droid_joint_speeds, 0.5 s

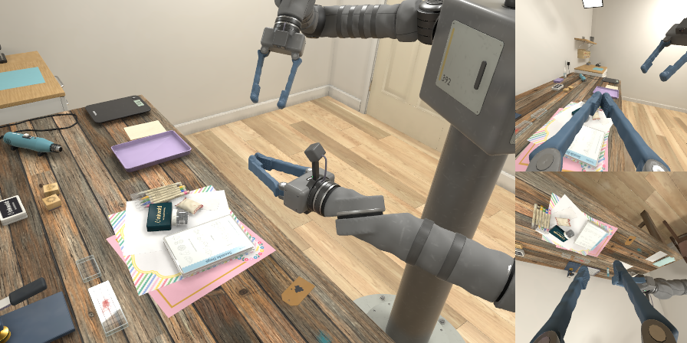R joints 75 45 -59 117 -126 92 -24, 537 -86 1087, 33 49 -80, -88 46 -8, 50. L joints 37 53 -49 109 -63 17 -66, 600 106 1035, 56 -83 -5, -83 -56 -4, 0. Camera 733 801 1496, -16 -81 -56, -98 18 2

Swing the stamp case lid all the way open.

[-0.05, -0.09, -0.15, -0.32, 0.07, -0.12, -0.52, 0.60, 0.39, -0.22, -0.81, -0.08, 1.00, -1.38, -0.09, 1.00]
